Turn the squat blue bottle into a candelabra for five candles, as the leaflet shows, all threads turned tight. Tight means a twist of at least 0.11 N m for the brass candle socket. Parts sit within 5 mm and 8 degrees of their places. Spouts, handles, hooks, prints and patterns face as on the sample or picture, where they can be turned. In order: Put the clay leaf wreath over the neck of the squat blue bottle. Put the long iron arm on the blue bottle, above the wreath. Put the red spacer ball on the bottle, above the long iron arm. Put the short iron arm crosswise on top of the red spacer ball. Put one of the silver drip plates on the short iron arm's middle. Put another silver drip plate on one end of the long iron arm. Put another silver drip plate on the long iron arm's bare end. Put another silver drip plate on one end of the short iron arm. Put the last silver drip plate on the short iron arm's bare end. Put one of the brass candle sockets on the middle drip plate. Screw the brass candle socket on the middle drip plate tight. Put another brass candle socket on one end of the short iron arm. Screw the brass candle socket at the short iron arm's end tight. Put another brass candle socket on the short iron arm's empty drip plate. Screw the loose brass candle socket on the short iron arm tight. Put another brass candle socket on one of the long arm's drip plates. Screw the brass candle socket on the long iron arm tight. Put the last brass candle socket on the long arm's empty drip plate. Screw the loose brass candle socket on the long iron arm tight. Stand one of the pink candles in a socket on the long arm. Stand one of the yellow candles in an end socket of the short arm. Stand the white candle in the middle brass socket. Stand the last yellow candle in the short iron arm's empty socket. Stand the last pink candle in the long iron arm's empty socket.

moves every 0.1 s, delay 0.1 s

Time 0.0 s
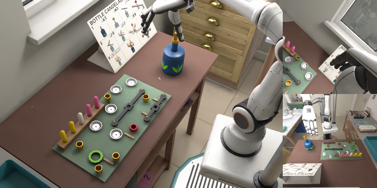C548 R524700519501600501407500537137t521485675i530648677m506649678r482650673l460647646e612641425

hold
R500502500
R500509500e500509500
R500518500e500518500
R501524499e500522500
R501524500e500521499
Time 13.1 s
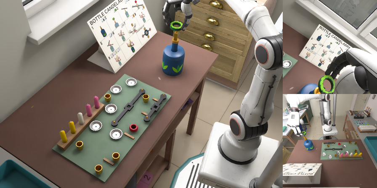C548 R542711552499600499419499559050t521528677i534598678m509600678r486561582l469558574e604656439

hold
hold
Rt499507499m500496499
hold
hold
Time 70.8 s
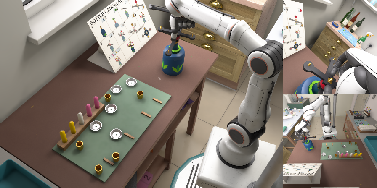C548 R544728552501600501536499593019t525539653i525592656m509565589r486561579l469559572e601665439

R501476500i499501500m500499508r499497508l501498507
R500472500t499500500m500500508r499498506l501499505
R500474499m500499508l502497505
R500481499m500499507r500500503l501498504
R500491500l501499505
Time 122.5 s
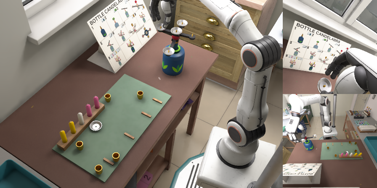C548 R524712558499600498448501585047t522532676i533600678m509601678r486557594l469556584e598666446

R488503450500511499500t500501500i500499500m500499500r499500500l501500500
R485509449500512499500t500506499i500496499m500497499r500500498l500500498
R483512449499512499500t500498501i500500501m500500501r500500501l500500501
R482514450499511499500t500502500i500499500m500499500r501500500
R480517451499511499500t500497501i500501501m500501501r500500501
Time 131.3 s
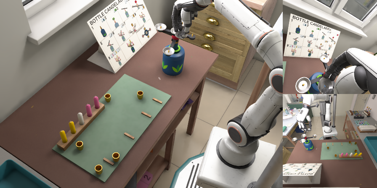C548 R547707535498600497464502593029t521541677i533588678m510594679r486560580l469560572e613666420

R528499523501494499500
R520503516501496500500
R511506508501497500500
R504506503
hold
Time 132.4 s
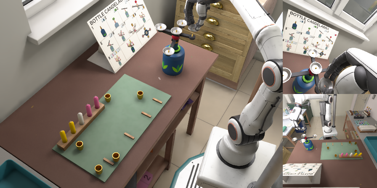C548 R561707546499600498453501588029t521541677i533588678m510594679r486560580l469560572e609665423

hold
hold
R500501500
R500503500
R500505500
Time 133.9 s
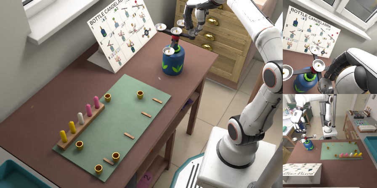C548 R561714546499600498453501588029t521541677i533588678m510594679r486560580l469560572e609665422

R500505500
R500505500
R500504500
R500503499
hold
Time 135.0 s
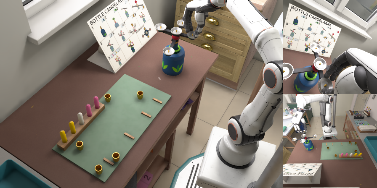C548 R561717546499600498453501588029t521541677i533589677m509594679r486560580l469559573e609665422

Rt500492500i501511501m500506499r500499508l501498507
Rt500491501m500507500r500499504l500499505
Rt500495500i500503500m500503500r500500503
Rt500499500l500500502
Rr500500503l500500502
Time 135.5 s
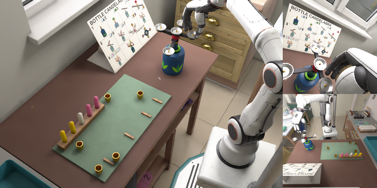C548 R561717546499600498453501588047t521532677i534600678m509601678r486558591l469556581e609665422

R500496500l500500502
R500490500l500500502
R500486499l501500502
R500483499
R500486500
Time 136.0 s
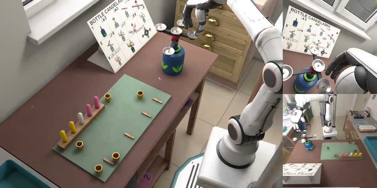C548 R561713546499600498453501588046t521533677i534600678m509600678r486558593l470556584e609665422

hold
R500499500
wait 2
Rt500498500i500502500m500499500
Rt500489502i498514503m499487492
Rt500472502i495531502m498472470
Rt500462500i493539499m500465444
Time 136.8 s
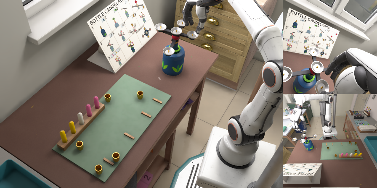C548 R561710546499600498453501588050t521529677i533605679m508596676r486558593l470556584e609665423

Rt501470498i493527497m501478443
Rt501479496i493516496m501494467
Rt500490497m501497488
Ri497504498m501499494
hold
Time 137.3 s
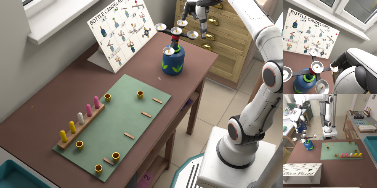C548 R561710546499600498453501588096t522487676i522646677m508562611r486558593l470556584e609665423

Rt500499500
hold
hold
R495500496500499500500t500509501i500499500
R489500492500498500500t500514501i500493500
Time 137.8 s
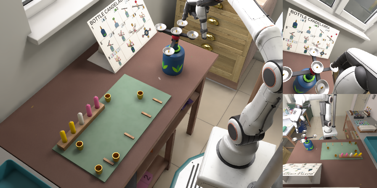C548 R561710546499600498453501588097t521484675i521643678m509561606r486558593l470556584e609665423

R483499486500498500500t500516501i500491500
R477500481500497500500t500514500i500492499
R469502476500496500500t500514500i500491499
R463504473500496500500t500514500i500489500
R460506470500495500500t500513500i500488500
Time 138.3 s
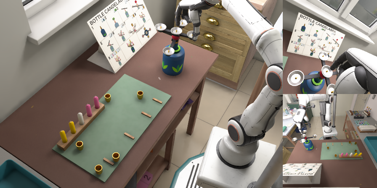C548 R550711538499600498449501586068t522507676i521630678m509561606r486558593l470556584e612666420

R461509470500495500500t500511500i500488500
R463512471500495501500t500510500i500488500
R463515471500495501500t500509500i500488500
R463518472500495501500t500508500i500488500
R465521473500495501500t500509500i500488500
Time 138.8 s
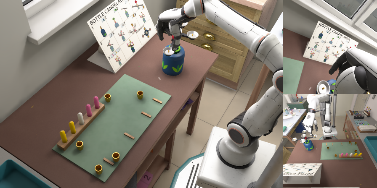C548 R528716522500600499442501581040t522525676i522610678m509561606r486558593l470556584e617666420

R467525475499495501500t500509500i500495500
R469528477499496501500t500502500i500495500
R471534478500496501500t500503500
R474538480500495501500t500504499i500493499m500500499
R479541484500495501500t500501500i500498500m500501500
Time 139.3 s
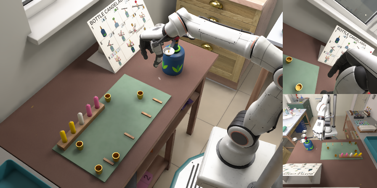C548 R512729510501600500435501576026t522534677i522599678m509561606r486558593l470556584e618666425

R482544487500495501500t500503499i500495499m500501500
R487545490500495501500t501510498i501490498m500500496r500500497l500500497
R491544493500496501500t500500501i500501500m499500500r500500501l500499500
R496538497500497501500i499505501
R498532498500497501500
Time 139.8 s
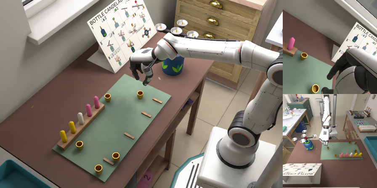C548 R501754502501600500428501569013t522542675i523590677m509562603r486557592l470556583e613665430

R500522500m500500501
R501515501500499501500t500499500
hold
R501501500
R501499500
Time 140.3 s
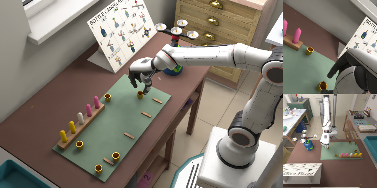C548 R500766501500600500425500567022t521536677i522596678m509562606r486557594l470555584e610665432

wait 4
R501500501
hold
hold
hold
R501506499
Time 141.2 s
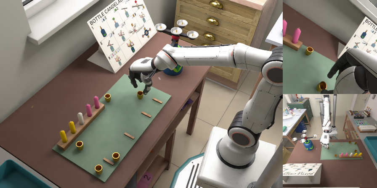C548 R500766501500600500426500567022t521536677i522596678m509562606r486557594l470555584e610665432

R501513497
R501517498
R500516499
R500513500
R501509500
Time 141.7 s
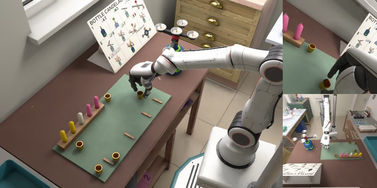C548 R500772500500600500426500567022t521536677i522596678m509562606r486557594l470555584e608665433

hold
hold
R500499500
Rt500506500i500495500
hold
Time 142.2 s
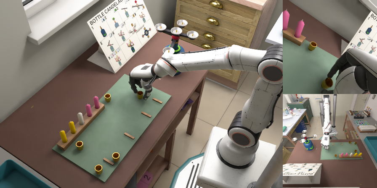C548 R500775500500600500426500567022t521536677i522596678m509562606r486557594l470555584e607665433

Rt500506500i500495500
Rt500505500i500495500
Rt500505500i501495500
Rt500501500i500499500
Rt500506498i500494498m500500499r500500498l500501499
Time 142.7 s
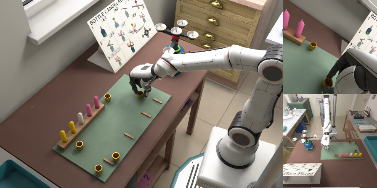C548 R500774500500600500426500567012t522543677i522590679m509562605r486557594l470555584e607665433

Rt501512496i501488496m500500495r500500496l501501497
Rt501516495i502485495r500500496l501501496
Ri502486496m500500495r500500496l501501496
Ri502486496m500500496r499500496l501501496
Rt502515496m500500496r499500496l501501497
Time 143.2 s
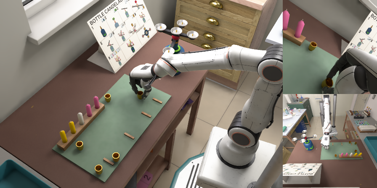C548 R500775500500600500426500567010t521544676i522589678m509562600r486558589l470557580e607665433

Rm500500496r500501496l500501497
Rm500500496r500501496l500501497
Rt503515496m500500496r500501496l500501497
R500496500m500500496r500501496l500501497
R500489500m500500496
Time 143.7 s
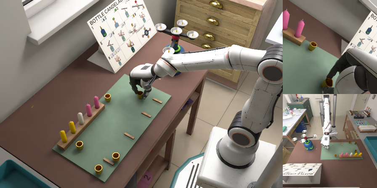C548 R500775500500600500426500567010t521544676i522589678m509562593r486558583l470558574e607665433

R501480500m500501497r499502498l500501498
R501472500
R502463501
R503454503499501500500m500501499r500501499
R505449506
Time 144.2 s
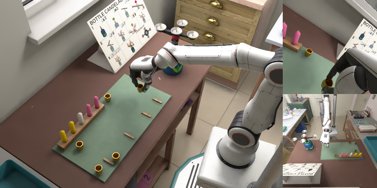C548 R501762501500600501426500567011t521544676i522589678m509563590r485560580l469560572e612665431

R507448509500501500500
R510449513500501500500
R514451517500501499500
R517454521499502499500
R520457525
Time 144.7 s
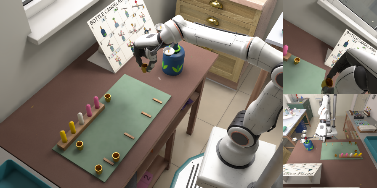C548 R506733507500600500427499569011t521544676i522589678m509564589r486561580l469560572e616666426

R523462529500501499500
R525467532500501499500
R527471534500501500500
R529474537500502500500
R530479537
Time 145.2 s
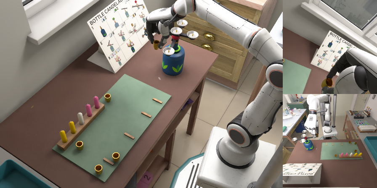C548 R520714524499600499429500570011t521544676i522589678m509564589r486561580l469560572e613665426

R531484538501501499500
R532488540501502499500
R531492539
R527496534
R523499528
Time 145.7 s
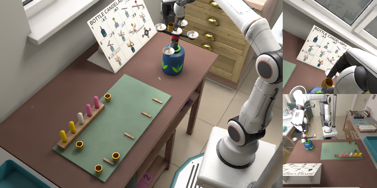C548 R537707545500600500431500572011t521544676i522589678m509564589r486561580l469560572e607665433

R517502520501501500500
R511504512
R505503506
R502501502500501499500
hold
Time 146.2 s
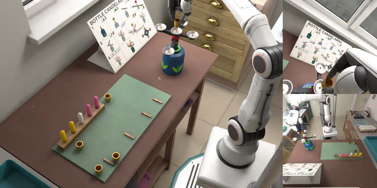C548 R543708553499600500431500573011t521544676i522589678m509564589r486561580l469560572e604665437

hold
hold
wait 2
R499499499
hold
R500499499
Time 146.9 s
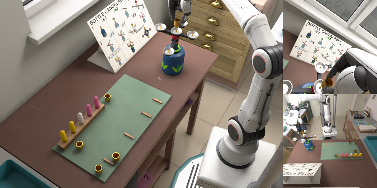C548 R543708553500600500432500573011t521544676i522589678m509564589r486561580l469560572e604665438

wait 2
R500501499
R501503499t504515496
R501504499
R501504499
R500504499
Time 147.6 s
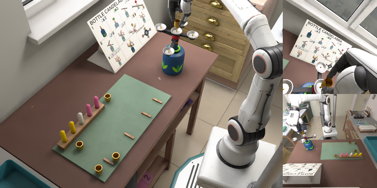C548 R543709553500600500432500573011t523544677i522589678m509564589r486561580l469560572e605665437

R500504500501500500500
R500504500
R500505499
R500505499
R500504499
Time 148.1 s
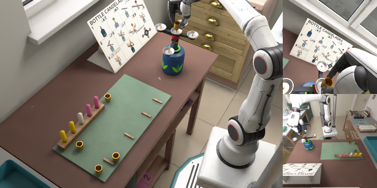C548 R543712553500600500432500573011t523544677i522589678m509564589r486561580l469560572e605665436

R500503499
R500504499t501515496
R501504500
R501504500
R500503500
